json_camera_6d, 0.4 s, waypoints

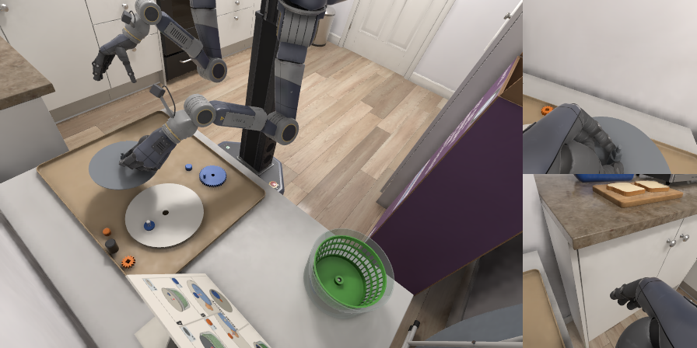R -478 -314 933, -7 94 32, -100 -6 -4, 96, tips 15 -12 123, 21 106 124, 4 106 125, -13 107 122, -28 104 102. L -359 -40 757, -84 25 49, 17 -73 66, 2, tips 15 -35 124, 16 -60 125, 7 -45 63, -10 -42 56, -22 -42 51. Base. Camera 726, 14 -64 -75
{"right": {"position": [-0.478, -0.314, 0.933], "rotation": [0.023, 0.325, -0.945, -0.997, -0.059, -0.045], "gripper": 0.096, "thumb": [0.015, -0.012, 0.123], "index": [0.021, 0.106, 0.124], "middle": [0.004, 0.106, 0.125], "ring": [-0.013, 0.107, 0.122], "little": [-0.028, 0.104, 0.102]}, "left": {"position": [-0.359, -0.040, 0.757], "rotation": [-0.521, -0.639, -0.566, 0.173, -0.729, 0.663], "gripper": 0.002, "thumb": [0.015, -0.035, 0.124], "index": [0.016, -0.060, 0.125], "middle": [0.007, -0.045, 0.063], "ring": [-0.010, -0.042, 0.056], "little": [-0.022, -0.042, 0.051]}, "base": [0.000, 0.000, 0.000]}

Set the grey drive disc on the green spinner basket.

{"right": {"position": [-0.478, -0.314, 0.933], "rotation": [0.023, 0.325, -0.945, -0.997, -0.060, -0.045], "gripper": 0.096, "thumb": [0.015, -0.012, 0.123], "index": [0.021, 0.106, 0.124], "middle": [0.004, 0.106, 0.125], "ring": [-0.013, 0.107, 0.122], "little": [-0.028, 0.104, 0.102]}, "left": {"position": [-0.221, -0.015, 0.700], "rotation": [-0.527, -0.515, -0.676, -0.081, -0.762, 0.643], "gripper": 0.000, "thumb": [0.016, -0.050, 0.119], "index": [0.018, -0.045, 0.120], "middle": [0.007, -0.045, 0.063], "ring": [-0.011, -0.042, 0.057], "little": [-0.022, -0.042, 0.050]}, "base": [0.000, 0.000, 0.000]}
